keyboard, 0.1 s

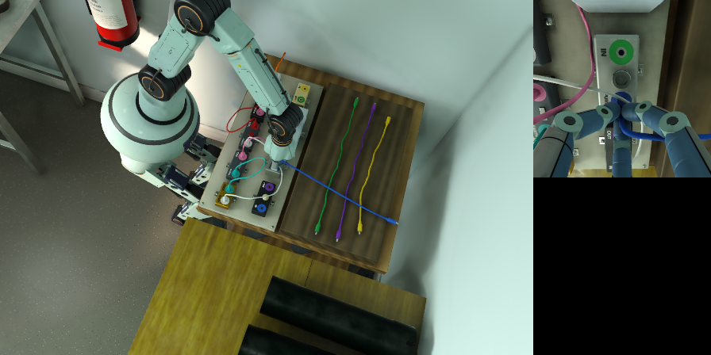R 134 1327 680, 1 100 0, 67 -1 -75, 3, tips 0 -11 148, 8 4 146, -7 4 147. Base. Camera 2196, 7 90 43, 100 -8 0

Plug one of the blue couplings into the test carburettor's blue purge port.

> a1 f3 w1 x3 thumb 0 -5 1 index 10 6 7 middle -8 3 4
